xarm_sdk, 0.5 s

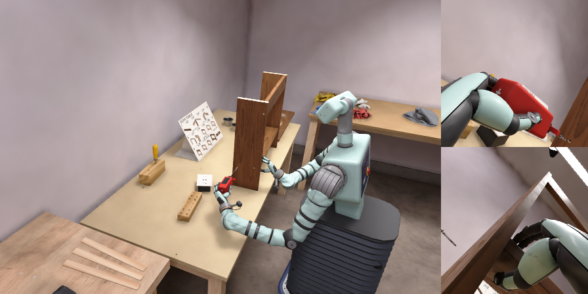R 508 -62 870, 98 19 -10, 9 2 100, 46, tips 13 10 104, 18 69 106, 4 68 105. L 556 229 870, 20 -98 9, -91 -22 -34, 33, tips 28 -17 104, 14 -66 106, 2 -59 104. Base. Camera -50 1363 1787, 43 -77 -47, -86 -51 4
right.set_servo_cartesian([508.0, -61.5, 869.9, 95.5, 0.2, 100.8])
right.set_gripper_position(484)
right.move_thumb(12.6, 10.0, 104.0)
right.move_index(17.6, 68.7, 105.6)
right.move_middle(3.7, 68.4, 105.0)
left.set_servo_cartesian([556.2, 228.8, 870.2, -75.7, -69.2, 178.0])
left.set_gripper_position(347)
left.move_thumb(28.3, -17.5, 104.0)
left.move_index(14.2, -66.5, 105.8)
left.move_middle(2.2, -59.4, 103.9)
base.move(0.0, 0.0, 0.0)

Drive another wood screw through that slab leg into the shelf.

right.set_servo_cartesian([527.0, -51.3, 869.3, 95.7, 0.2, 100.9])
right.set_gripper_position(487)
right.move_thumb(12.4, 9.8, 103.9)
right.move_index(18.0, 69.0, 105.5)
right.move_middle(3.7, 68.1, 105.0)
left.set_servo_cartesian([555.8, 228.5, 870.9, -75.4, -69.2, 177.7])
left.set_gripper_position(190)
left.move_thumb(26.2, -40.4, 97.4)
left.move_index(15.4, -60.4, 105.4)
left.move_middle(3.4, -51.6, 101.7)
base.move(0.1, 0.0, 0.0)
